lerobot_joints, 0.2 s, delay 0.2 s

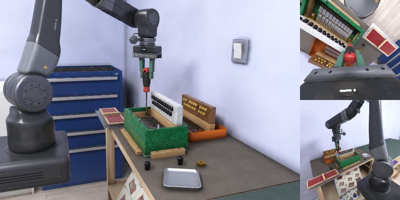R joints -25 24 86 0 70 164, 497 133 235, 0 0 -100, -65 76 0, 31. Torso joints 487. Base. Camera 161 -893 387, 32 92 -23, 95 -32 1
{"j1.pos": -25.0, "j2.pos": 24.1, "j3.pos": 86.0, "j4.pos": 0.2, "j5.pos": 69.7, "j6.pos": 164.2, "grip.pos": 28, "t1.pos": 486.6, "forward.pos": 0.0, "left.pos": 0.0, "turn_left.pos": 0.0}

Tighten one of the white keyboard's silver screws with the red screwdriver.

{"j1.pos": -25.2, "j2.pos": 23.9, "j3.pos": 86.0, "j4.pos": 0.1, "j5.pos": 70.2, "j6.pos": 120.1, "grip.pos": 20, "t1.pos": 486.8, "forward.pos": 0.0, "left.pos": 0.0, "turn_left.pos": 0.0}
